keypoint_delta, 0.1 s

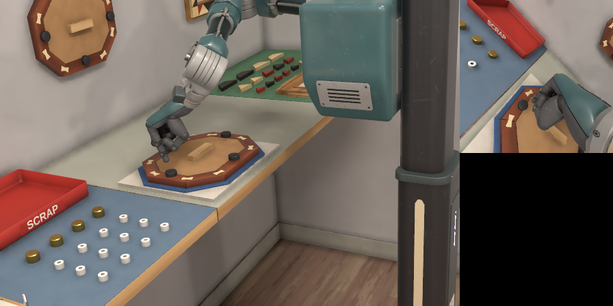R -182 511 1271, 0 100 0, -94 0 34, 0, tips 21 44 80, 17 53 126, 6 44 74, -10 40 66, -22 39 60. Base. Camera 577, -4 38 93, 100 9 0

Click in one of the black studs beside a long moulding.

R496498540500501500500501500t500501500i500496499m500500500r500500500l499500501 B500500500
